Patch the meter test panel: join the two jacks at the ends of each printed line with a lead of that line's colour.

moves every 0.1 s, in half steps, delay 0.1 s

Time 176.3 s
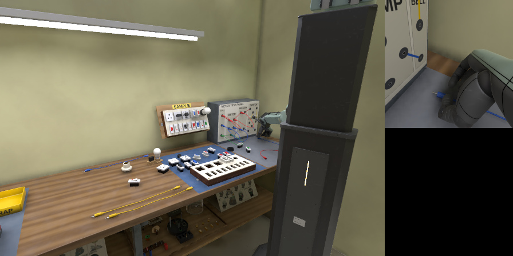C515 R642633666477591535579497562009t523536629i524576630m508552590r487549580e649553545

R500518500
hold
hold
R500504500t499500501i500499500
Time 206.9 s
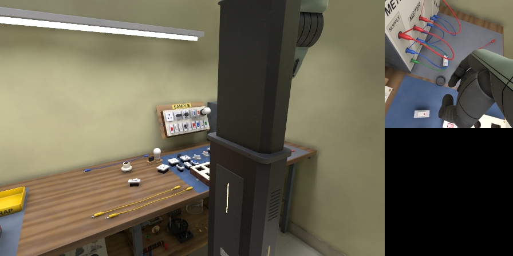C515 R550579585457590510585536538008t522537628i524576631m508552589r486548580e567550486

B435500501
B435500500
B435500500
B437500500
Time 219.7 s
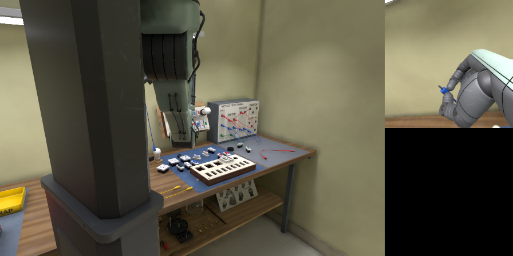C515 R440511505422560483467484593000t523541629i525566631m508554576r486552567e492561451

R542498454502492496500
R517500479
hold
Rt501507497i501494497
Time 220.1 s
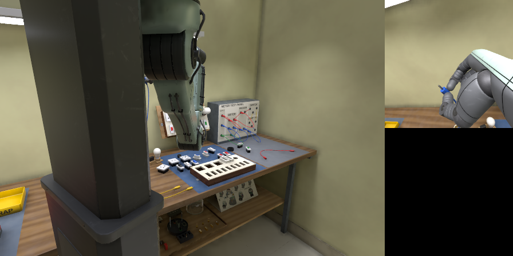C515 R447511497424563481463483591000t523541629i525566631m508554576r486552567e499563448

Rt501505498i501496498
Rm500500501r500499501
Rt500504498r500499502
Rm500500502 B501500498
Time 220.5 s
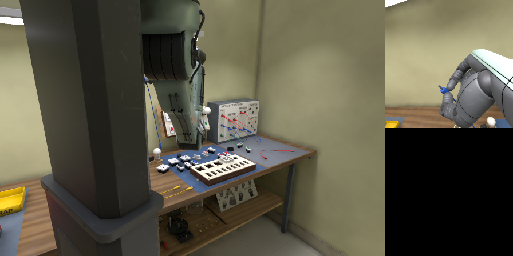C515 R447511497424563480463484591000t523541629i525566631m508554577r486551568e499563449

B503500489
B506500476
R506500502 B510500463
B513499452
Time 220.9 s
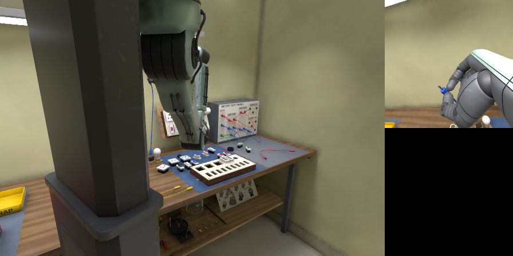C515 R454511499424563484467484593000t523541629i525566631m508554578r486551569e503563449

B514499445
B515499444
R500498498 B515499446
B513499451
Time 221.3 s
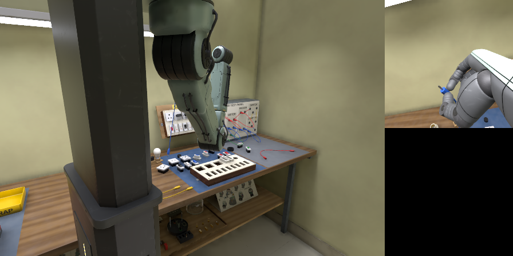C515 R482511505422562496482484597000t523541629i525566631m508554578r486551569e520562448

B511499460
B508500473
R496500500 B504500486
R492500500 B502500496
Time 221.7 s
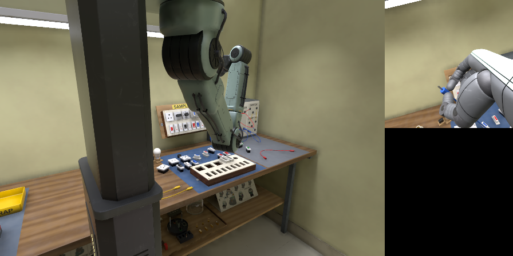C515 R501511507422562505493484598000t523541629i525566631m508554578r486551569e534562445

B505500501
B511500501
B517500500
B523500500
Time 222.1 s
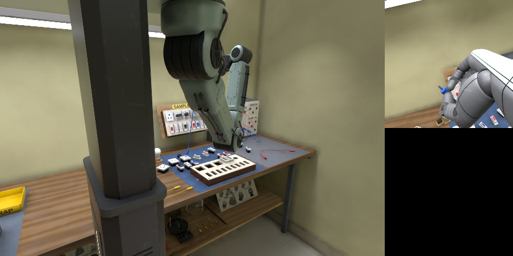C515 R502511508422563505493483598000t523541629i525566631m508554578r486551569e536563446

B528500500
B533500500
B538500499
B542500499
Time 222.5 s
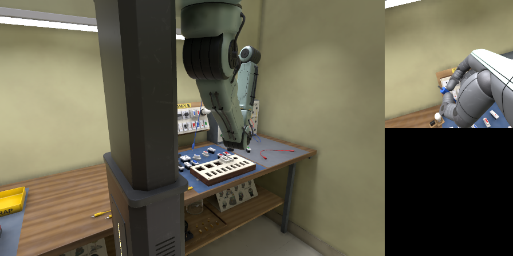C515 R515511517422563505493484598000t523541629i525566631m508554578r486551569e550563455

B546500499
B550500499
B554500499
B557500499
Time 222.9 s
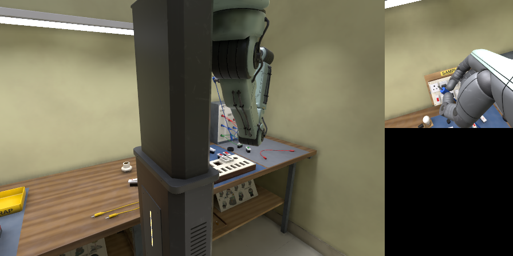C515 R532511527422563505494484598000t523541629i525566631m508554578r486551569e563563463

B559500499
R502500500 B561500499
B563500499
B565500499
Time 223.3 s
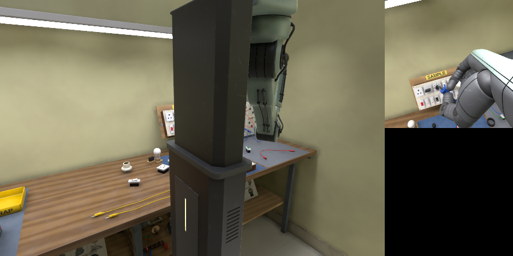C515 R555511541422563506494484598000t523541629i525566631m508554578r486551569e586563477

B565500499
B565500499
B565500499
B564500500
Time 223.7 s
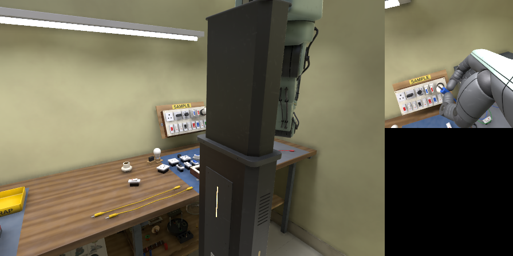C515 R580511556422562506494484598000t523541629i525566631m508554578r486551569e610563492

B562500500
B561500499
B558500499
B556500499
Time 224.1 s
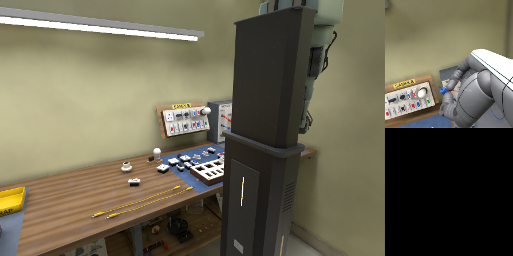C515 R603511571422562506494484598000t523541629i525566631m508554578r486551569e634563507

B553500499
B549500499
B545500499
B541500500
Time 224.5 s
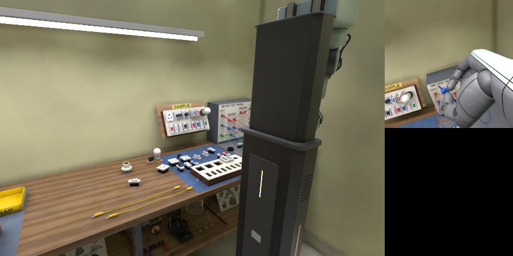C515 R623511583422562506495484599000t523541629i525566631m508554578r486551569e654562519

B537500500
B531500500
B526500499
B521500500
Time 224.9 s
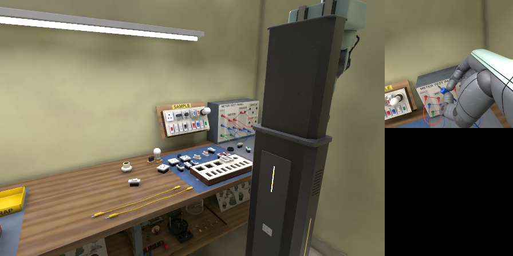C515 R637511591422562506495484599000t523541629i525566631m508554578r486551569e668562527

B516500500
B510500500
B505500500
B505500506
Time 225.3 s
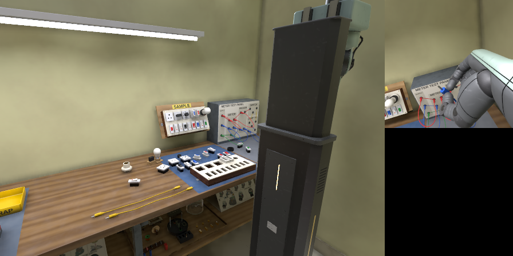C515 R642511594422562506495484599000t523541629i525566631m508554578r486551569e675562531

B511500517
B520500531
R504502506 B529501543
B536502552
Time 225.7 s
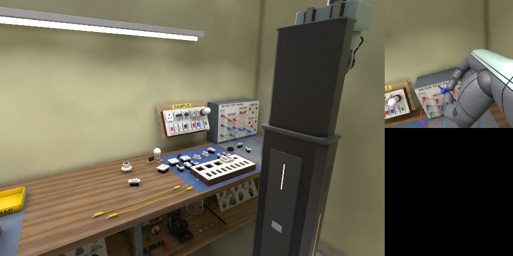C515 R637511599422563500487483598000t523541629i525566631m508554578r486551569e675563540

R500502504 B539502555
B538502553
B535502551
B531501545
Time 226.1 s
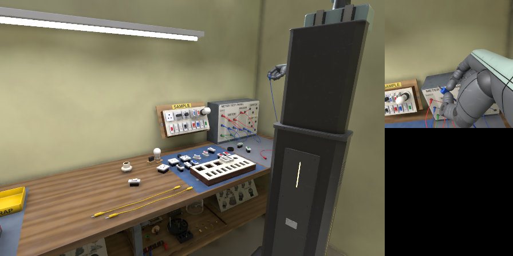C515 R628511609423562488472484595000t523541629i525566631m508554578r486551569e675563553

B525501535
B516500523
R500498496 B506500510
R500498494
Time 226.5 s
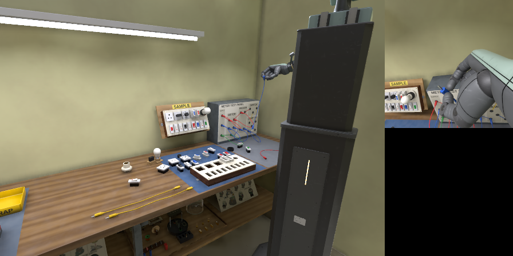C515 R622511615424562481463484592000t523541629i525566631m508554578r486551569e673563565

R500496494
hold
hold
hold
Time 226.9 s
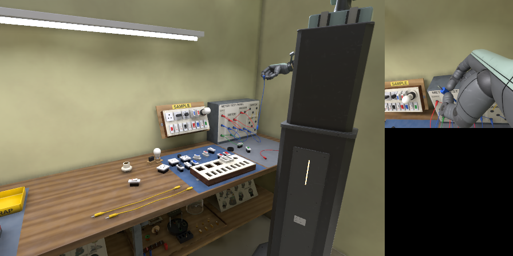C515 R622511613424563481464484592000t523541629i525566631m508554578r486551569e673562565

hold
hold
hold
hold
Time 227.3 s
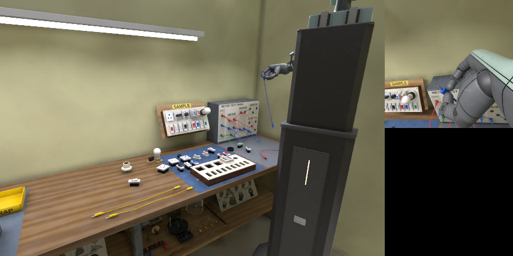C515 R622511613424563481464484592000t523541629i525566631m508554578r486551569e673562565

hold
hold
hold
hold
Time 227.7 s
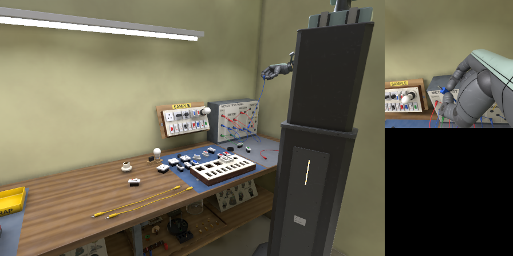C515 R622511614424562481464484592000t523541629i525566631m508554578r486551569e673562565

hold
hold
hold
hold
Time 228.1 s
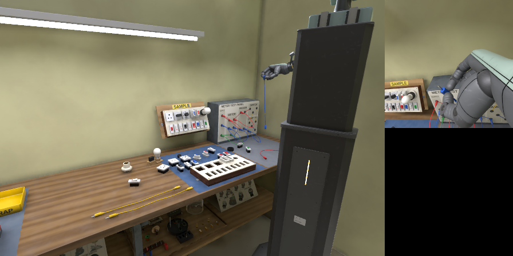C515 R622511614424562481464484592000t523541629i525566631m508554578r486551569e673562565

hold
hold
hold
hold
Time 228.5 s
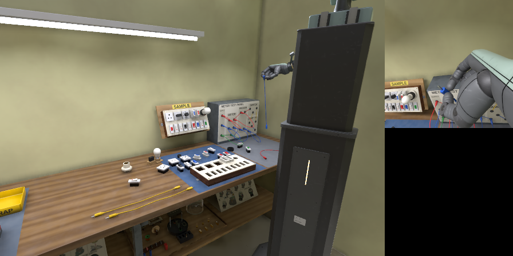C515 R622511614424562481464484592000t523541629i525566631m508554578r486551569e673562565

hold
hold
hold
hold
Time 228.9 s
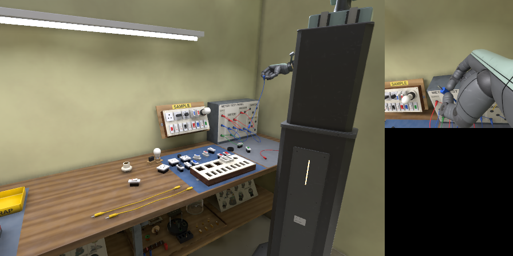C515 R622511614424562481464484592000t523541629i525566631m508554578r486551569e673562565

hold
hold
hold
hold
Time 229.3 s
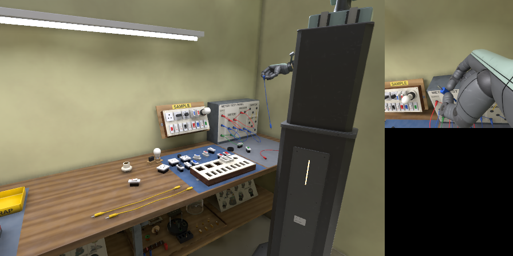C515 R622511614424562481464484592000t523541629i525566631m508554578r486551569e673562565

hold
hold
hold
hold
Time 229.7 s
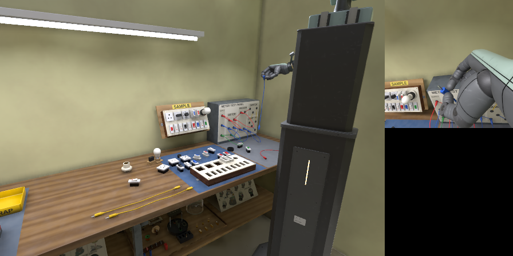C515 R622511614424563481464484592000t523541629i525566631m508554578r486551569e673562565

hold
hold
hold
hold
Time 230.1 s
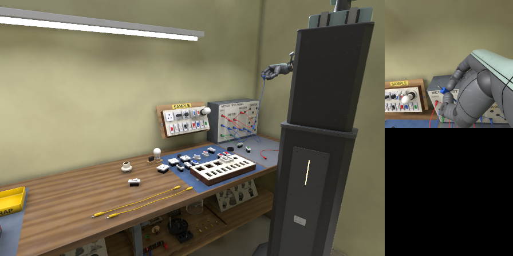C515 R622511614424562481464484592000t523541629i525566631m508554578r486551569e673562565

hold
hold
hold
hold
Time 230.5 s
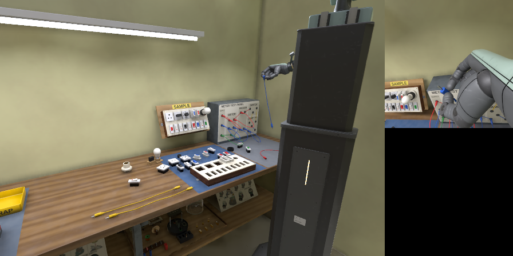C515 R622511614424562481464484592000t523541629i525566631m508554578r486551569e673562565

hold
hold
hold
hold
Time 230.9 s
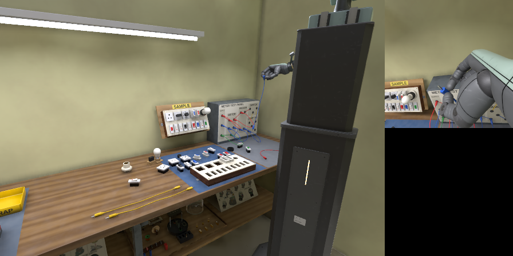C515 R622511614424563481464484592000t523541629i525566631m508554578r486551569e673562565

hold
hold
hold
hold
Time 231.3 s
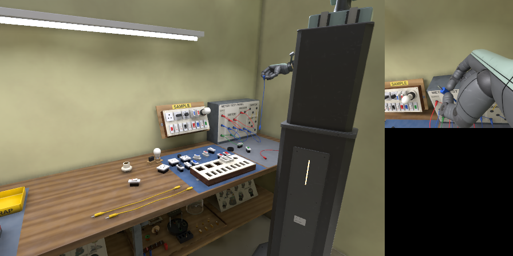C515 R622511614424562481464484592000t523541629i525566631m508554578r486551569e673562565

hold
hold
hold
hold
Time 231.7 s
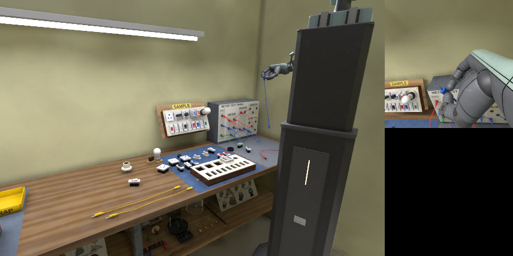C515 R622511614424562481464484592000t523541629i525566631m508554578r486551569e673562565

hold
hold
hold
hold
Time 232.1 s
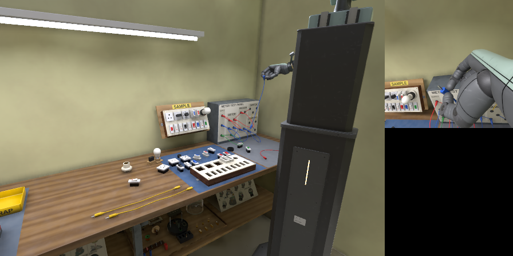C515 R622511614424562481464484592000t523541629i525566631m508554578r486551569e673562565

hold
hold
hold
hold
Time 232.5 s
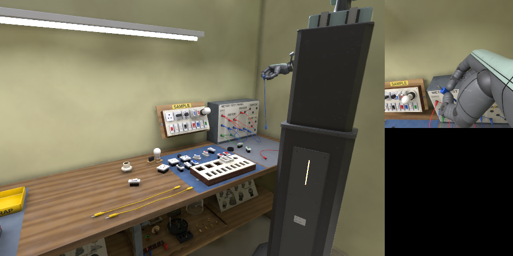C515 R622511614424562481464484592000t523541629i525566631m508554578r486551569e673562565

hold
hold
hold
R517526511502508496500
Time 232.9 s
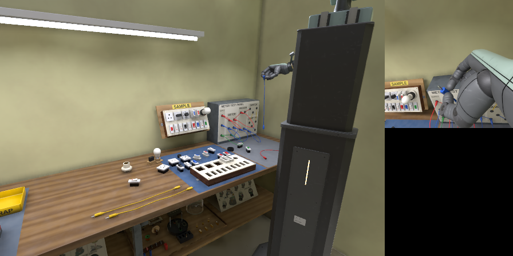C515 R622511614424563481464484592000t523541629i525566631m508554578r486551569e673562565

R533554523502518492500
R545578528502526490500
R553592530501530488500t502505498
R557600530501534484500t502506497m500500499r500500499
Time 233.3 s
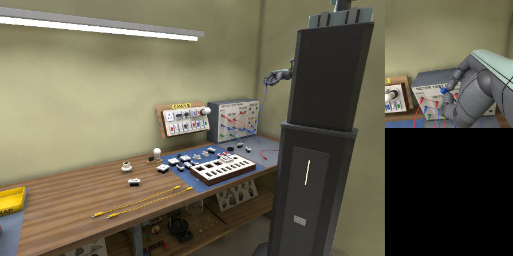C515 R629524619426567493476484596000t523541629i525566631m508554578r486551569e674568558

R555604528499534482500t502507497i501495497
R553608524497534484500i501494497m500500498
R555608520495536484500t501508496i501493496r500501499
R555608520495538482500
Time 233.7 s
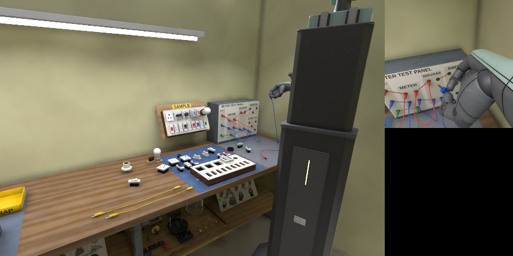C515 R642548625435575509500488599000t524541629i525566631m508554577r486551568e672579542

R551610520495536484500
R547612526493534486500
R545610532491534486500
R540610538491534486500
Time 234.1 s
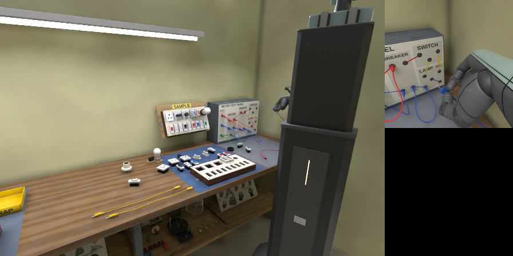C515 R654572631447582521525492597000t524541629i525566631m508554576r486552568e668586527

R534610545493534488500
R522608553494532490500
R513606560494530490500
R497604568494526492500
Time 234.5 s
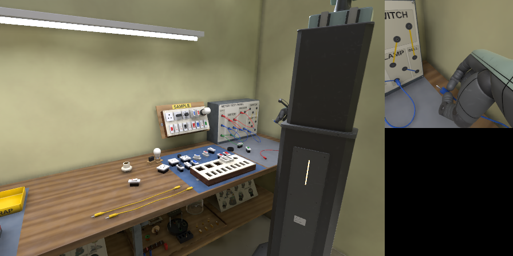C515 R662596641459587526546495589000t524541629i525566631m508554576r486552568e664588521

R481598575496524494500
R469590575496520494500
R461582574498516494500
R457578566500514496500
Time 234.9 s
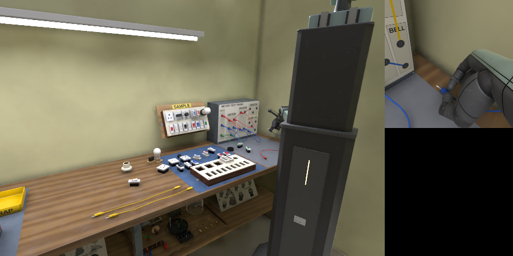C515 R657620659468591528560497580000t524541629i525566631m508554576r486552568e660584532

R454580558500510498500
R464572540500506498500
R481556519
R490534506t500503499i500497499
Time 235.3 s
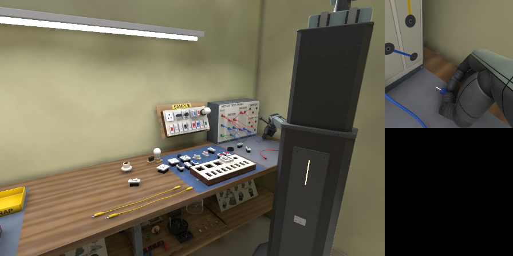C515 R651634668471591528564497577000t524541629i525566631m508554576r486552568e658581539

Rt499500500i500500501
R498508500t500499500i500501500
hold
Rt500498500i500502500
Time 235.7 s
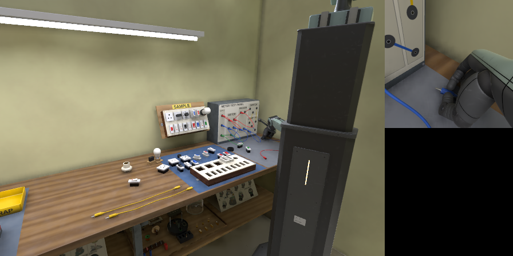C515 R650637668471591529564496577001t524540629i525567631m508554576r486552568e657581540

Rt500497500i500503500
Rt500495501i499505500
Rt499494501i499505500
hold
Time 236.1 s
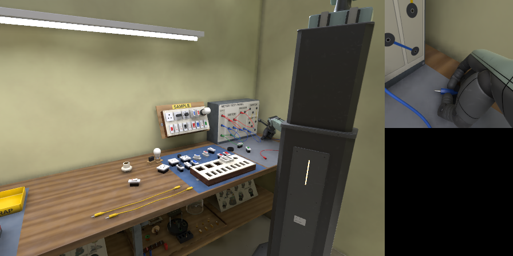C515 R650637668471591529564496577007t524537628i524572631m508554576r486552568e657581540

Rt498496502i500503500m500499503r500499503
Rt498502501i500501500m499499514r500496512
R500502498t498501500i500497499m499499512r500497511
Rt499503499i501493498m500500504r500499504
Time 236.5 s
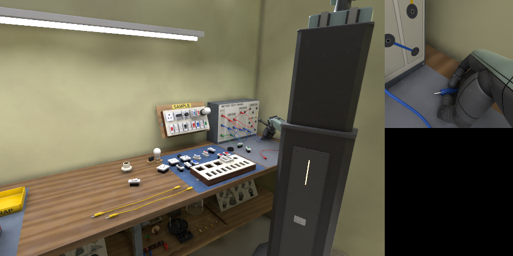C515 R650637668471591529564496577007t524537628i524574631m508552587r487548578e657581540

Rt499505498i501491497m500500496r500500496
Rt499506498i501493497r500500496
R500502502t500506499i501495498m500500496r500500497
Rt500505499i501496499m500500496r500501497
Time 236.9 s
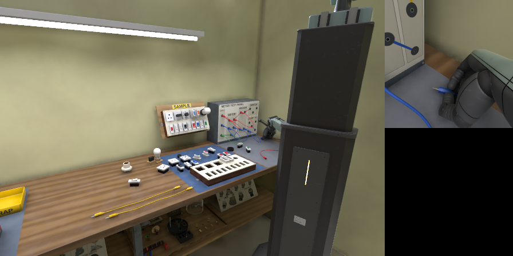C515 R650637668471591529564496577000t523540627i525567628m508552583r487548574e657581540

Rt500505499i501495499r500501497
Rt500506498m500500496r500501497
Ri501494498r500501497
Rt500507498m500501497r500501497
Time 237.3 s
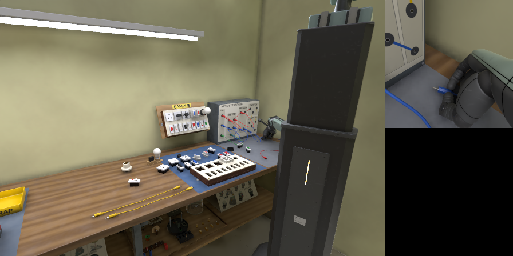C515 R650637668471591529564496577000t523541628i525566629m508552578r486550570e657581540

R498488504500506500500r500501498
R496466506498512500500
R489450519496524502500t499505498i500495498m500501499r500501499
R481444531494538502500t499504498i500496498
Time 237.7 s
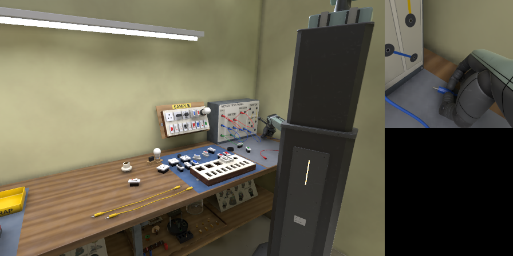C515 R650632669472591530569497572000t523541628i525566630m508553576r486551568e656580541

R478456537496536502500t500504498
R478474537498524500500t500505498i501495497
R485490525498512500500i501494497
Rt500504498i501495498
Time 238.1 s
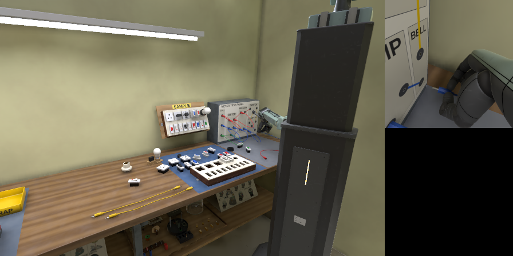C515 R646625677478592534583500555000t523541628i525566630m508554576r486552567e651574552

Ri501496498
Rt500502499i500497499m500500501r500500501
R498500500m500500502
R494500504500504500500m500499502r500499502
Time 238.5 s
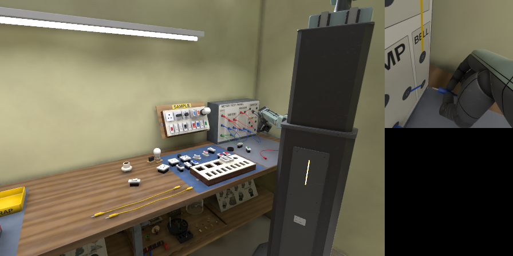C515 R646624677478592533584500555000t523541628i525566631m508554576r486552568e650572553

R488496509500508500500t500504499i501496498
R486496511500506500500
R489498513498504500500
R493498512
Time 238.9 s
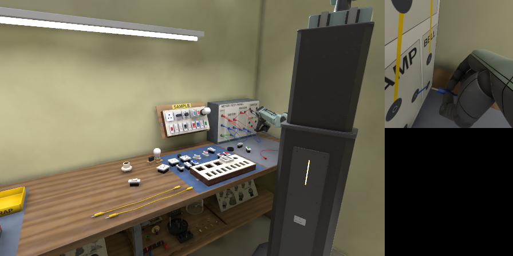C515 R644624679480592534586500551000t523541629i525566631m508553578r486551569e648570556

R494500508
R494500506
R496498506
R496498506
